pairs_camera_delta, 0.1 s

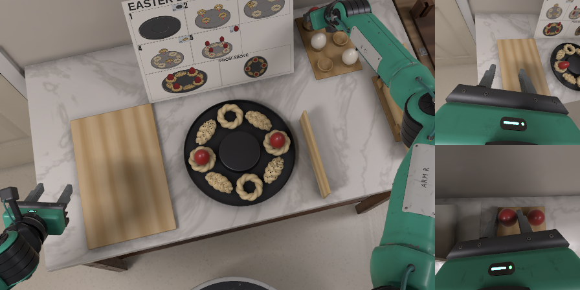R 277 -371 1260, -22 -28 93, 92 -37 10, 41. L -355 99 964, 3 -48 88, 100 3 -2, 52. Base. Camera 1149, -1 -32 -95

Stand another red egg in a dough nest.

R: position x=+7 y=+14 z=-37 rotation rx=-0.1 ry=-0.6 rz=-1.7 grip=-3 | L: position x=+0 y=+0 z=+0 | base forward=+0 left=+0 turn_left=+0.0
